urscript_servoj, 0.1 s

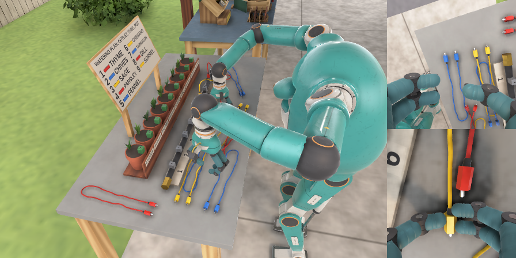R joints 76 54 -76 102 78 -77 -140, 448 -171 1, 0 0 -100, -91 -42 0, 7, tips 0 -15 129, 12 8 130, -12 11 130. L joints 74 105 -55 114 -73 90 11, 369 418 231, 2 1 -100, 94 -34 2, 26, tips 0 22 129, 12 -21 130, -12 -21 130. Torso joints 474. Base. Camera 190 1028 933, 25 -72 -65, -96 -25 -8
servoj([1.3263, 0.9462, -1.3323, 1.7811, 1.3646, -1.3517, -2.4451]) # right
rq_move(240) # right
set_thumb([0.000, -0.015, 0.129]) # right
set_index([0.012, 0.008, 0.130]) # right
set_middle([-0.012, 0.011, 0.130]) # right
servoj([1.2975, 1.8316, -0.9565, 1.9919, -1.2815, 1.5663, 0.1889]) # left
rq_move(202) # left
set_thumb([0.000, 0.022, 0.129]) # left
set_index([0.012, -0.021, 0.130]) # left
set_middle([-0.012, -0.021, 0.130]) # left
set_torso([0.474])
set_base([0.000, 0.000, 0.0000])

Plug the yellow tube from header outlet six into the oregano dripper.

rq_move(255) # right
set_thumb([0.000, -0.012, 0.128]) # right
set_index([0.012, 0.006, 0.129]) # right
set_middle([-0.012, 0.007, 0.129]) # right
set_thumb([0.000, 0.021, 0.129]) # left
set_index([0.012, -0.022, 0.130]) # left
set_middle([-0.012, -0.022, 0.130]) # left
